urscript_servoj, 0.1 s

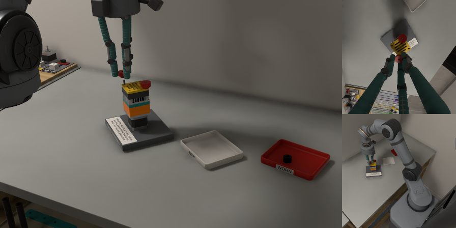R joints 31 -39 32 95 -17 62 -157, 578 -32 162, -1 -1 -100, -52 -85 1, 23. Torso joints 817. Base. Camera -217 -584 535, 78 42 -46, 46 -89 -3
servoj([0.5459, -0.6787, 0.5576, 1.6593, -0.3019, 1.0904, -2.7487])
rq_move(209)
set_torso([0.817])
set_base([0.000, 0.000, 0.0000])

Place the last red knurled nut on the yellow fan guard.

servoj([0.5529, -0.6863, 0.5710, 1.6776, -0.2889, 1.0500, -2.7348])
rq_move(226)
